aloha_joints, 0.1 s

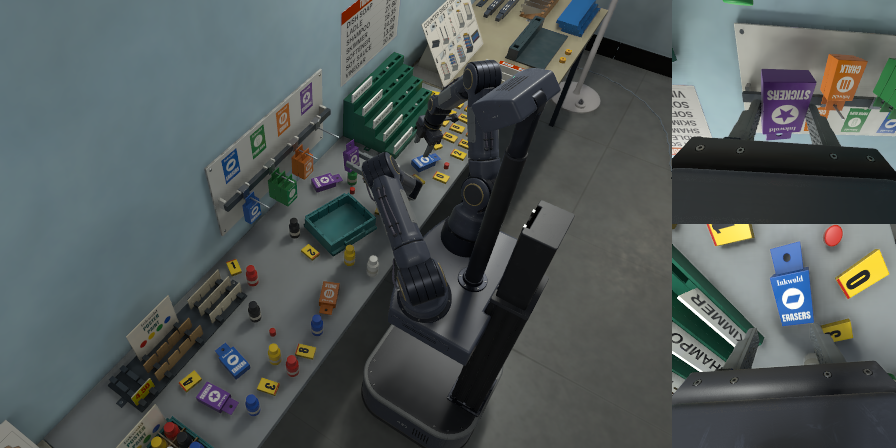R joints 16 24 -29 107 7 30 75, 391 -460 94, 19 0 -98, -83 54 -16, 64. L joints -41 83 17 85 39 -98 138, 523 -186 179, 99 4 9, -4 100 2, 55. Torso joints 512. Base. Camera -203 1014 1533, 35 -53 -77, -83 -56 0
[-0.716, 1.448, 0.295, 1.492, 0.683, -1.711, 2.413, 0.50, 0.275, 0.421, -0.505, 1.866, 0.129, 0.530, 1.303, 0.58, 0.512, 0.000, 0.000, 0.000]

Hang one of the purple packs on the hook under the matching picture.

[-0.740, 1.561, 0.271, 1.241, 0.686, -1.735, 2.387, 0.45, 0.285, 0.508, -0.536, 1.796, 0.064, 0.613, 1.275, 0.58, 0.512, 0.000, 0.000, 0.000]
